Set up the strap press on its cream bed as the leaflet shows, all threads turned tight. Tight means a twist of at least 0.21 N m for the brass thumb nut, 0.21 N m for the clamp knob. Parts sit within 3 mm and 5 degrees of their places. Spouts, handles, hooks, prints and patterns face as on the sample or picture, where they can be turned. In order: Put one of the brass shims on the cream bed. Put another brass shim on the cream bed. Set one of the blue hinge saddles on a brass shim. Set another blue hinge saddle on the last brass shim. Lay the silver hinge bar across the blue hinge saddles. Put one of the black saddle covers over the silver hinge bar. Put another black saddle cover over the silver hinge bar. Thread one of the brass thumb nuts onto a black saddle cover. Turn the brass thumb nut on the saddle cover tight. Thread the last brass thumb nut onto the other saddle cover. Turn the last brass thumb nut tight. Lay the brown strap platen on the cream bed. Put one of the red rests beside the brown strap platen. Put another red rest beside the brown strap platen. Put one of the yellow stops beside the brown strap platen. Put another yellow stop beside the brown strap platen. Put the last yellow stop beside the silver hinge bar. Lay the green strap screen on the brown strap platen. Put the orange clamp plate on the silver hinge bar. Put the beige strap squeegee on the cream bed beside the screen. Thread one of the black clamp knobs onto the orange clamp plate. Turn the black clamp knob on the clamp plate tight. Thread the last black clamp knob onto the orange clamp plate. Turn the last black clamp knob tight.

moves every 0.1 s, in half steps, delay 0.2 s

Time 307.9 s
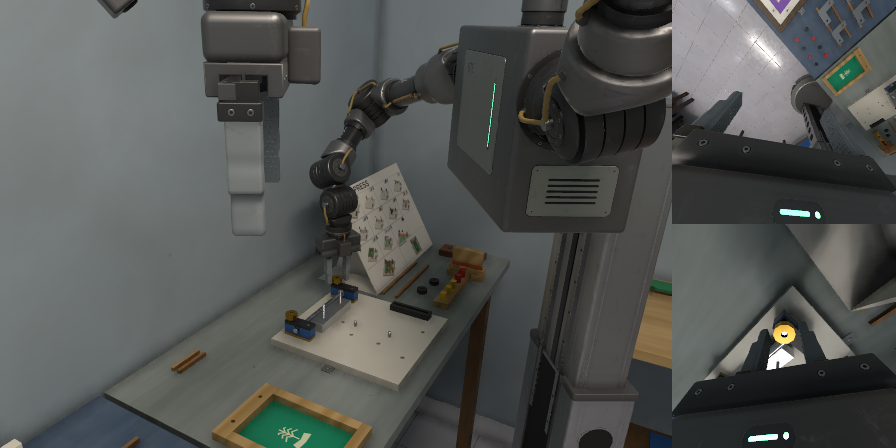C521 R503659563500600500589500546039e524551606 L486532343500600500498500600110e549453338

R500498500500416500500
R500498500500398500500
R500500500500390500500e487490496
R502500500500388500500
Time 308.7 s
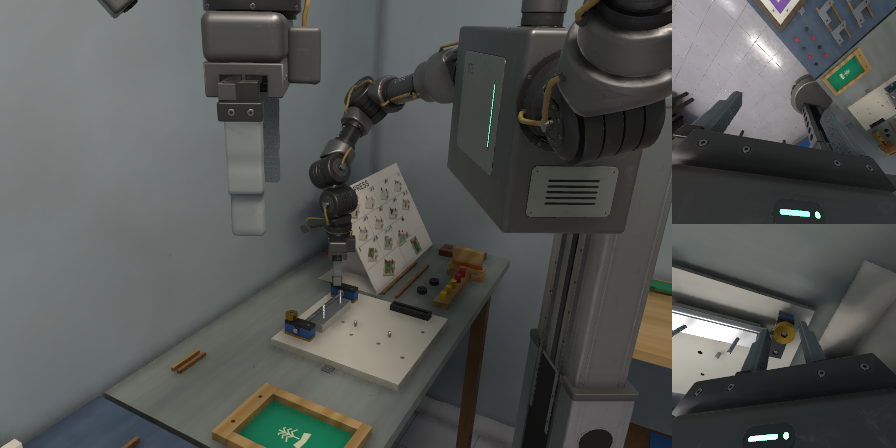C521 R503659563500600500489500599039e521548605 L486532343500600500498500600110e549453338

R500500500500392500500
R500500500500406500500
R500498500500432500500
R500498500500468500500
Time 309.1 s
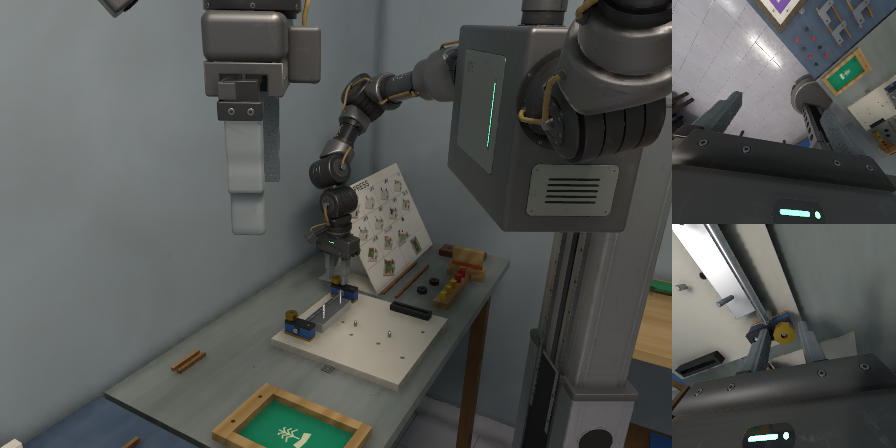C521 R503660563500600500419500558039e519546604 L486532343500600500498500600110e549453338

hold
hold
R500500500500500500461
hold
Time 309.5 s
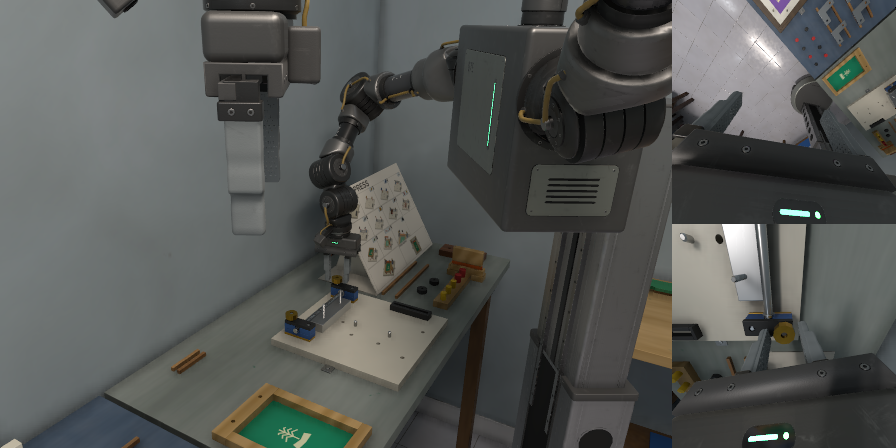C521 R503659563500600500405500530039e519546604 L486532343500600500498500600110e549453338

hold
hold
R500500500500506500500
R500500500500536500500e498500500
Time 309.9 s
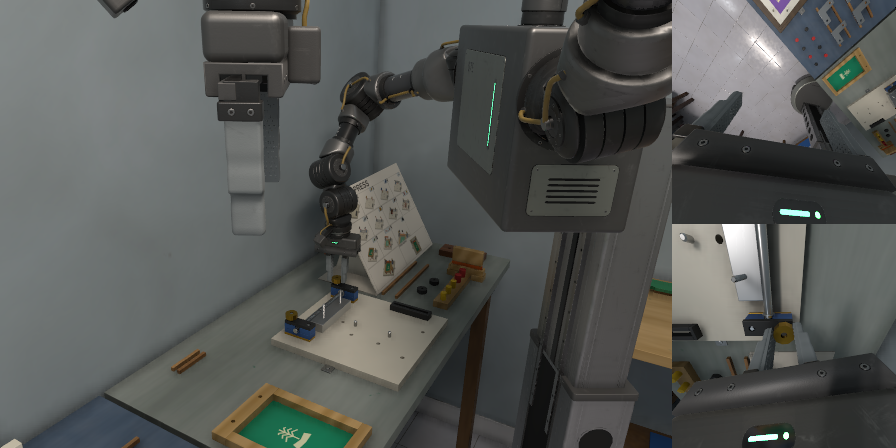C521 R503659563500600500405500530026e519546604 L486532343500600500498500600110e549453338

R500500500500570500500
R500500500500594500500
R500500498500608500500
R500500498500612500500e510508504
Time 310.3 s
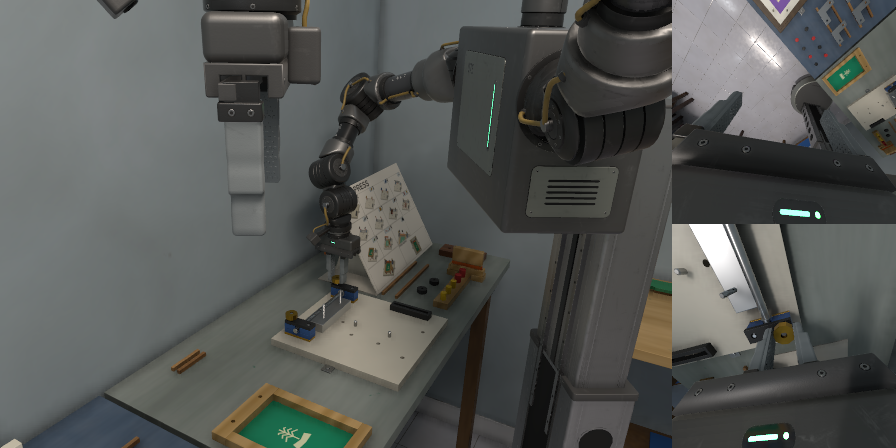C521 R503659563500600500421500562026e519546604 L486532343500600500498500600110e549453338

R500500498500612500500
R500500498500612500500
R500500498500614502500e510506504
R500500498500614500500
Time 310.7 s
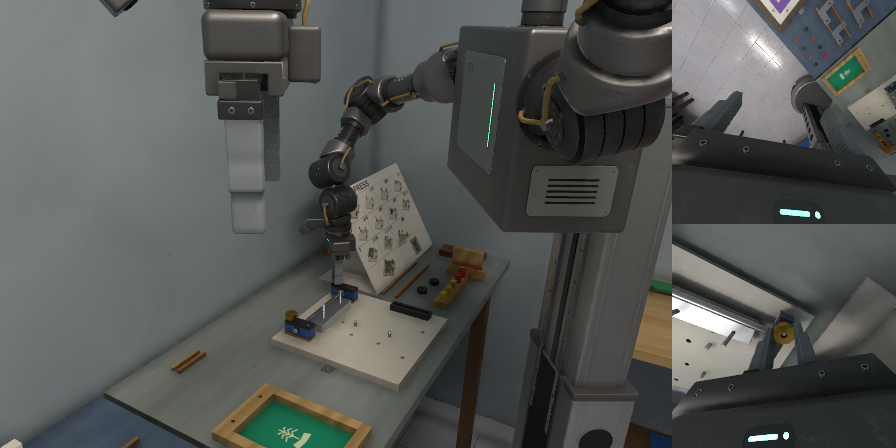C521 R503659563500600500494500600026e521548605 L486532343500600500498500600110e549453338

R500500498500612500500
R500500498500602500500
R500500498500586500513
R500500498500550500500
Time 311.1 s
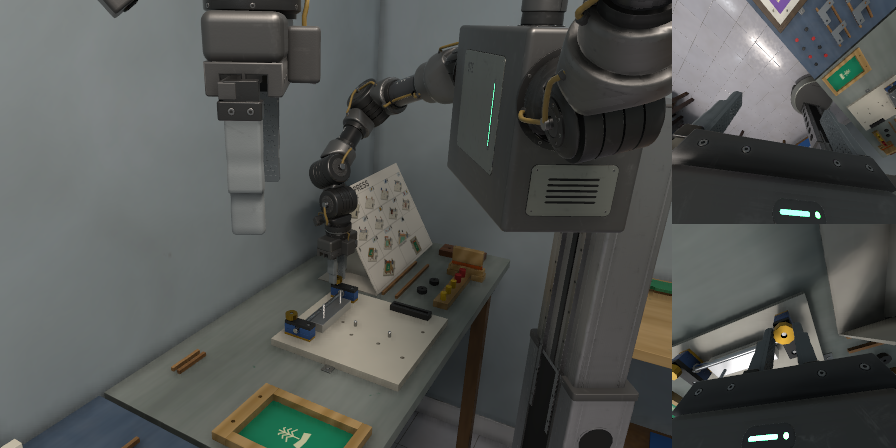C521 R503659563500600500570500571026e523550606 L486532343500600500498500600110e549453338

R500500498500516500500
hold
R500500500500494500500
R500500500500464500500e492494499
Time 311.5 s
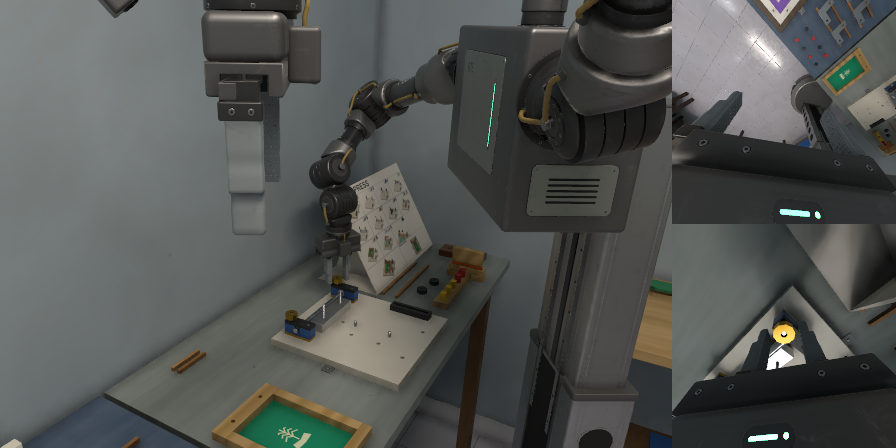C521 R503659563500600500589500546039e525551606 L486532343500600500498500600110e549453338

R500500500500430500500
R500500500500406500500
R500500500500394500500
R500500500500388500500e488488496
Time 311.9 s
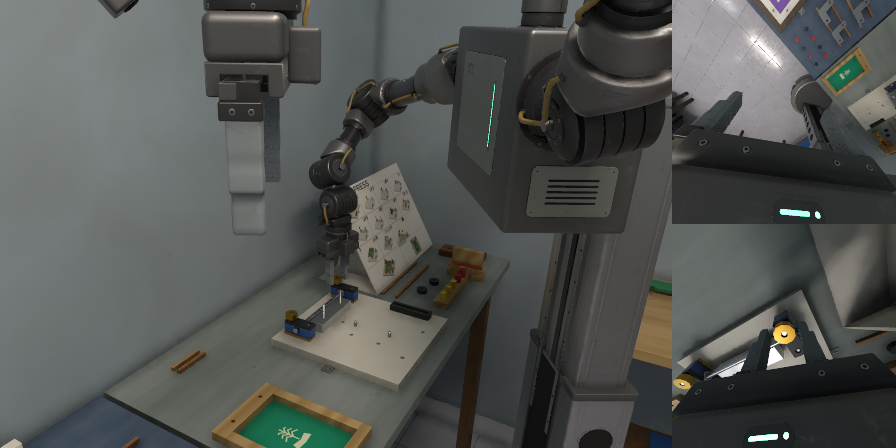C521 R503660563500600500567500575039e523550606 L486532343500600500498500600110e549453338

R502500500500386500500
R500500500500386500500
R502500500500388500500
R500498500498388500500e488488496
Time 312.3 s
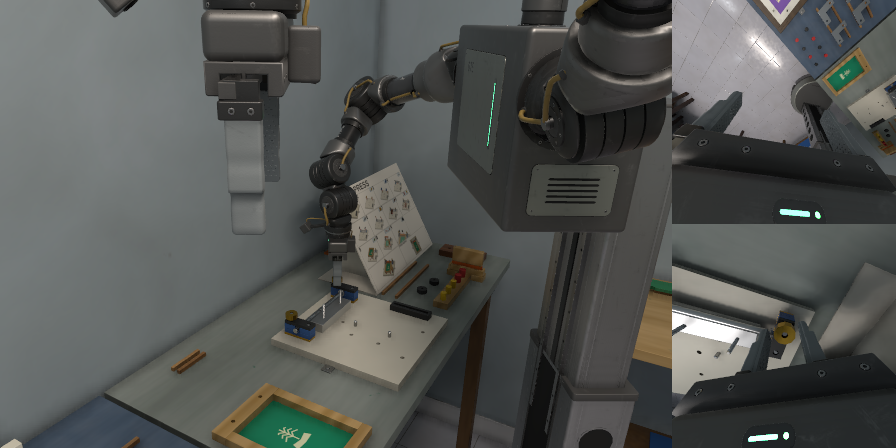C521 R503660563500600500488500599039e521548605 L486532343500600500498500600110e549453338

R500500500500390500500
R500500500500398500500
R500500500500414500500
R500500500500450500500
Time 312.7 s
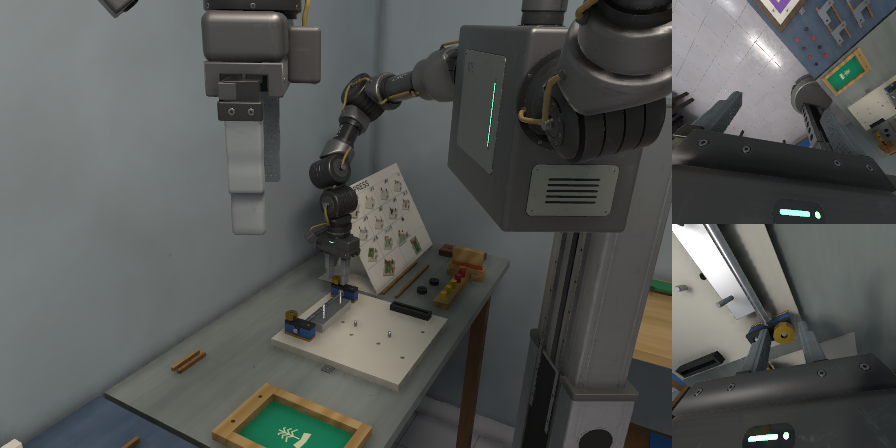C521 R503660563500600500418500558039e519546605 L486532343500600500498500600110e549453338

R502500500500482500500
hold
hold
R500500500500500500461
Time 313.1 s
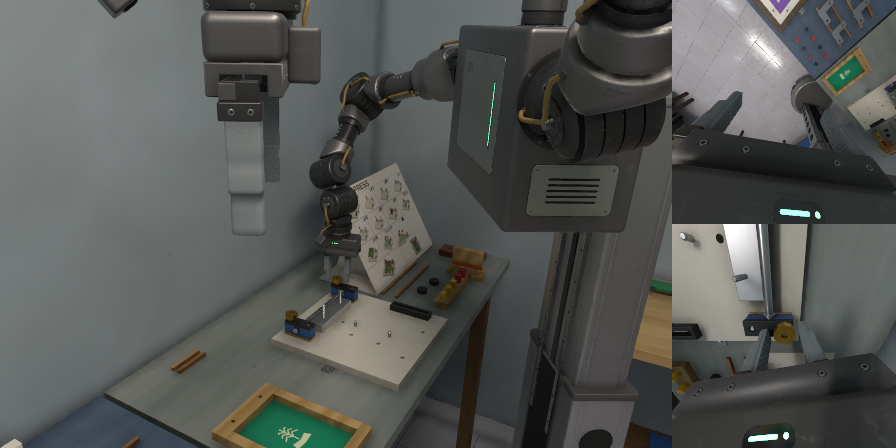C521 R503660563500600500404500530039e519546604 L486532343500600500498500600110e549453338

hold
hold
hold
R500500500500508500500
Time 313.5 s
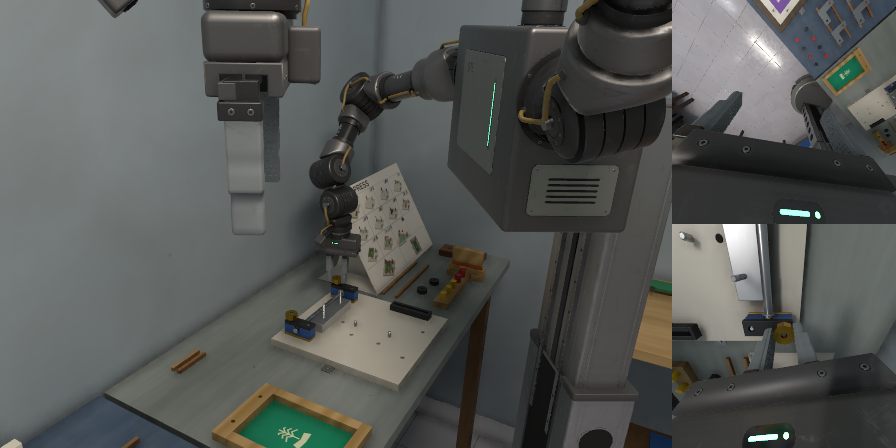C521 R503660563500600500404500529026e519546604 L486532343500600500498500600110e549453338

R500500500500538500500
R500500498500570500500e500502500
R500500498500596500500
R500500498500610500500
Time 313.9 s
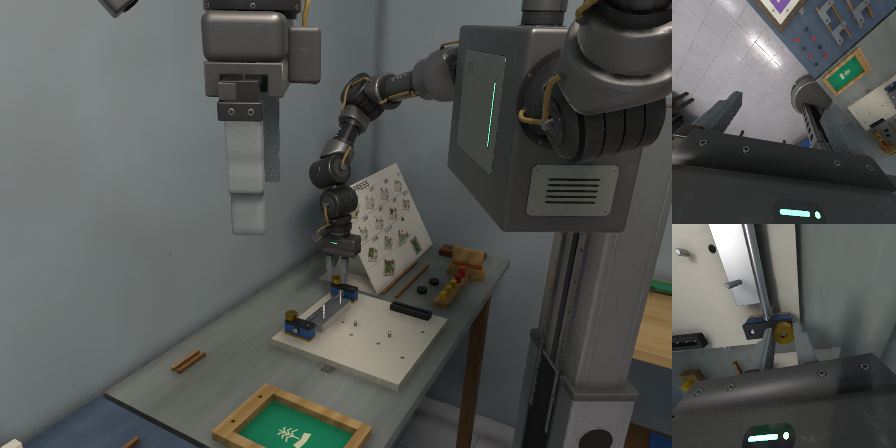C521 R503660563500600500412500548026e519546604 L486532343500600500498500600110e549453338

R500500498500614500500
R500500498500616500500
R500500498500616500500e510508504
R500500498500614500500
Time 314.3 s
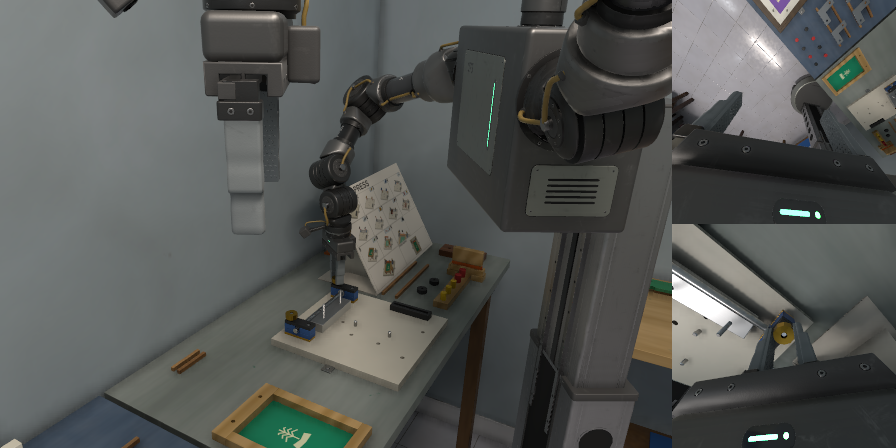C521 R503660563500600500475500597026e521548605 L486532343500600500498500600110e549453338

R500500498500616500500
R500500498500612500500e508506503
R500500498500602500500
R500500498500586500513
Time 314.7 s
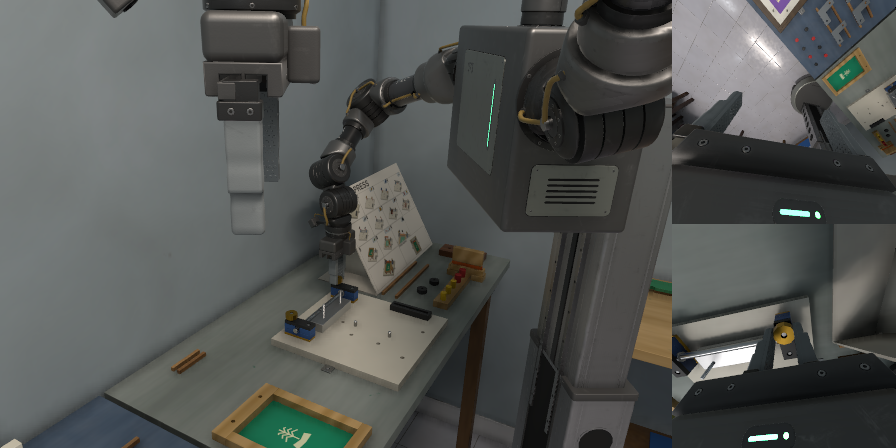C521 R503660563500600500558500582026e523550606 L486532343500600500498500600110e549453338

R500500498500552500500
R500500498500518500500
hold
R500500500500494500500
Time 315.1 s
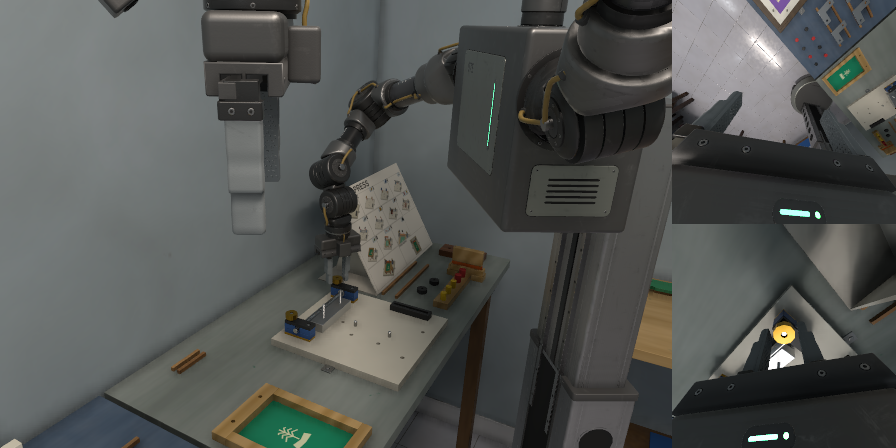C521 R503660563500600500590500543039e524551606 L486532343500600500498500600110e549453338

R500500500500464500500
R500500502500432500500
R500500502500408500500e490486500
R500500500500396500500
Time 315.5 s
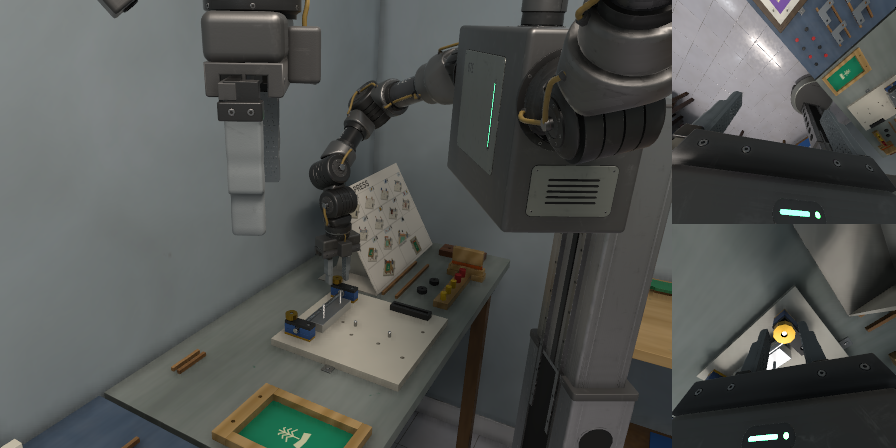C521 R503660563500600500581500558039e524551606 L486532343500600500498500600110e549453338

R500498498500390500500
R500498498500388500500
R500500500500388500500
R500500500498390500500e488488496
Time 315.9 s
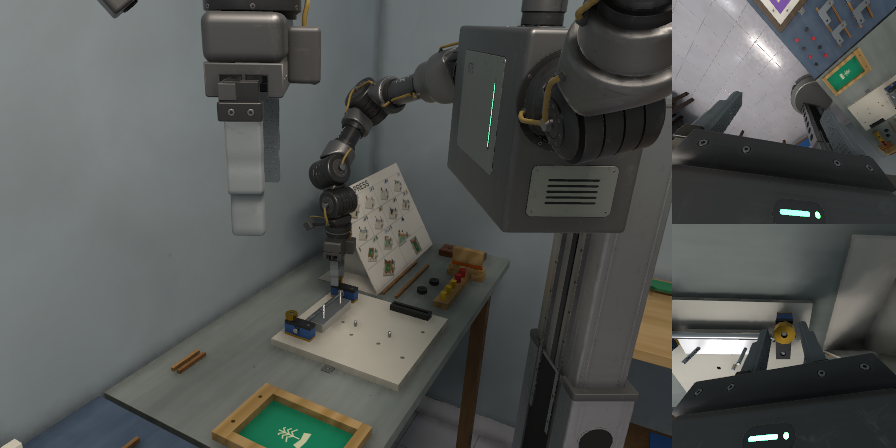C521 R503660563500600500516500599039e522549605 L486532343500600500498500600110e549453338

R500500500498390500500
R500500500500390500500
R502500500500392500500
R500500500500390500500e488490496
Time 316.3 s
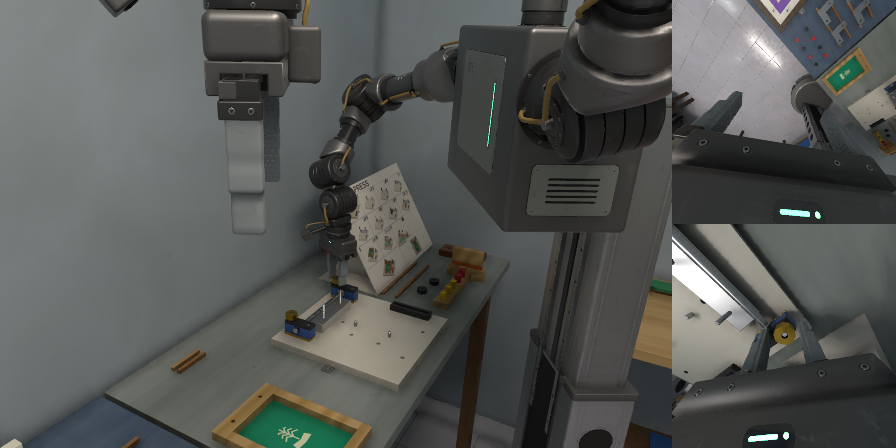C521 R503660563500600500437500578039e520547605 L486532343500600500498500600110e549453338

R500500500500388500500
R500500500500392500500
R500500500500402500500e488488496
R500498500500418500500
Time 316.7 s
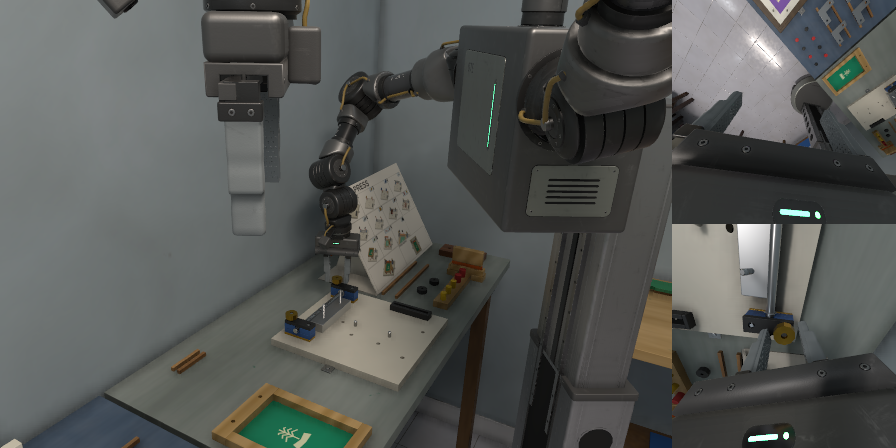C521 R503660563500600500400500506039e518545604 L486532343500600500498500600110e549453338

R500498500500452500500
R500500500500482500500
hold
hold
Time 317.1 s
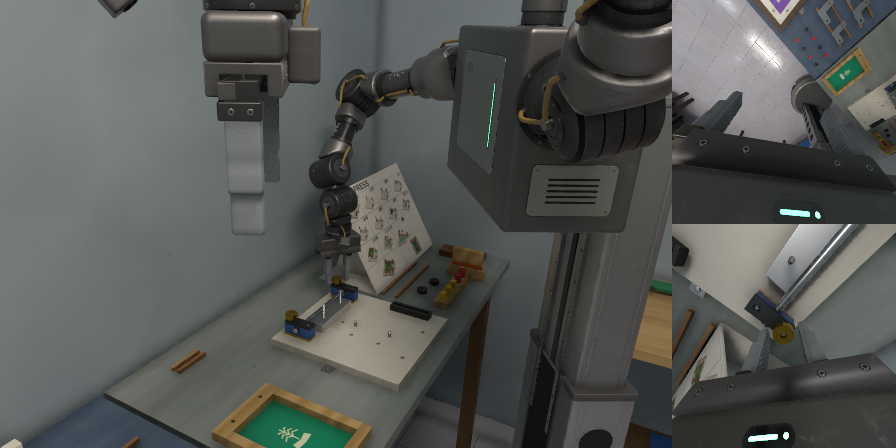C521 R503660563500600500409500458039e516544603 L486532343500600500498500600110e549453338

R502500500500502500461
hold
hold
hold
R500500500
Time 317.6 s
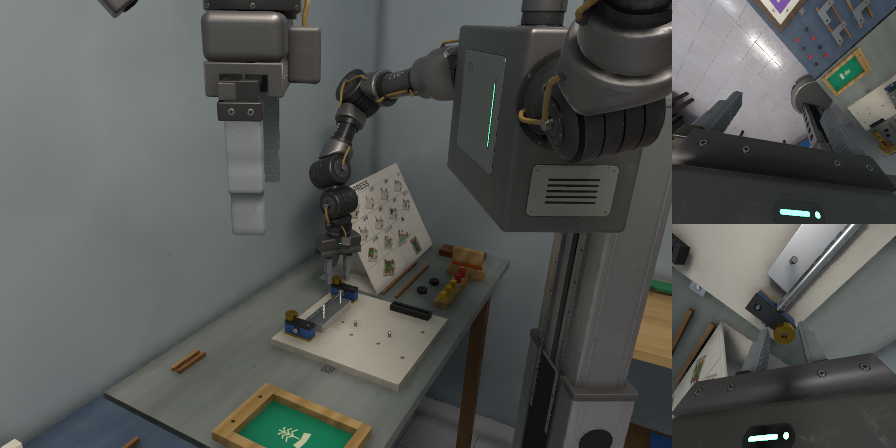C521 R503660563500600500409500458039e516544603 L486532343500600500498500600110e549453338

hold
R500500500500506500500
R500500500500534500500
R500500500500566500500
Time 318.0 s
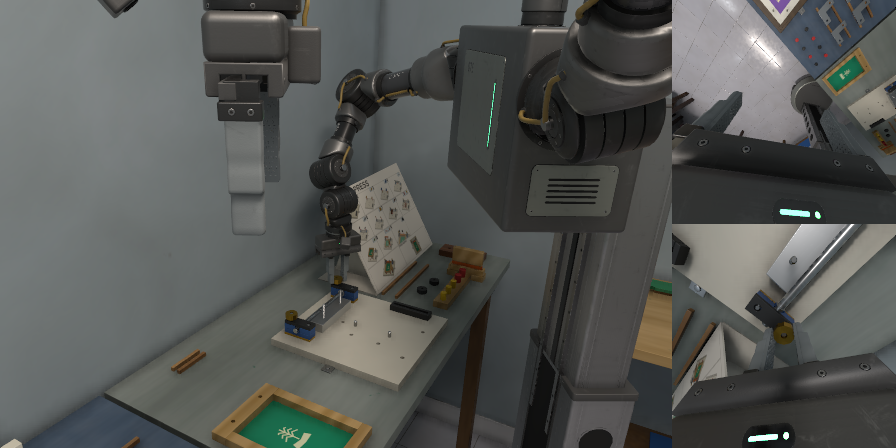C521 R503660563500600500409500458026e516544603 L486532343500600500498500600110e549453338

R500500500500590500500
R500500500500602500500e509506506
R500500500500608500500
R500500500500610500500
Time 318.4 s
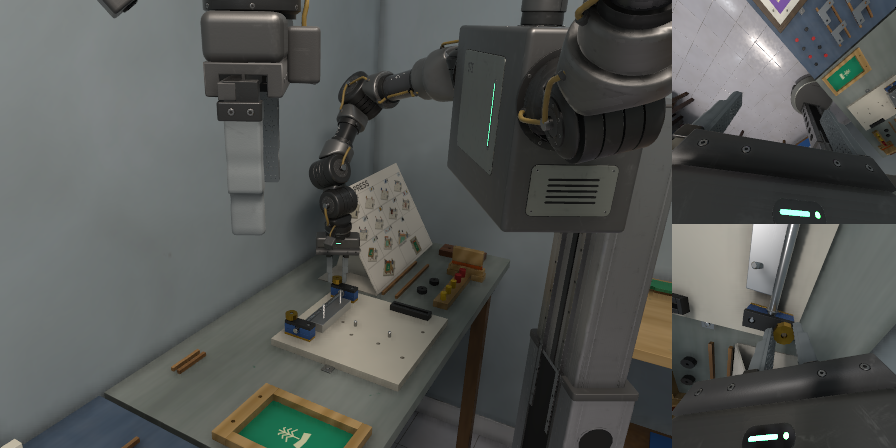C521 R503660563500600500401500510026e518545604 L486532343500600500498500600110e549453338

R500500500500610500500
R500500500500610500500e508506503
R500500498500610500500
R500500498500610500500
